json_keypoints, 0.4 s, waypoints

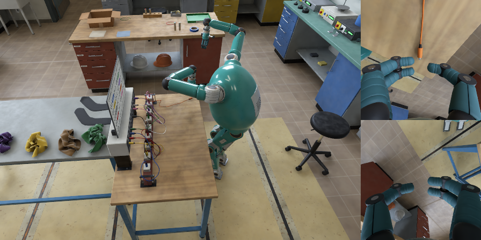R 395 -491 276, 1 0 -100, 1 100 0, 25, tips 0 -21 130, 12 20 130, -12 20 131. L 341 -55 66, 1 1 -100, 84 -54 0, 24, tips 0 21 129, 12 -20 130, -12 -20 130. Base. Camera -272 1408 1300, 31 -64 -70, -90 -43 -1
{"right": {"points": [394.0, -490.5, 396.1, 394.6, -513.2, 276.1, 394.9, -468.7, 276.0], "thumb": [0.0, -21.4, 129.6], "index": [11.5, 20.2, 130.0], "middle": [-11.5, 20.2, 130.6]}, "left": {"points": [340.1, -55.4, 186.3, 359.1, -66.3, 66.3, 322.4, -42.9, 66.3], "thumb": [0.0, 20.8, 129.0], "index": [11.5, -19.9, 130.4], "middle": [-11.5, -19.8, 130.5]}, "base": [0.0, 0.0, 0.000]}

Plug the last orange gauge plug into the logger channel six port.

{"right": {"points": [394.0, -490.8, 395.9, 394.6, -513.7, 276.0, 394.9, -468.7, 275.9], "index": [11.5, 19.9, 130.0], "middle": [-11.5, 20.5, 130.5]}, "left": {"points": [339.2, -54.7, 117.4, 358.3, -67.5, -2.4, 322.2, -42.7, -2.8], "thumb": [0.0, 21.1, 128.8], "index": [11.5, -20.4, 130.4], "middle": [-11.5, -19.7, 130.1]}, "base": [0.0, 0.1, 0.001]}
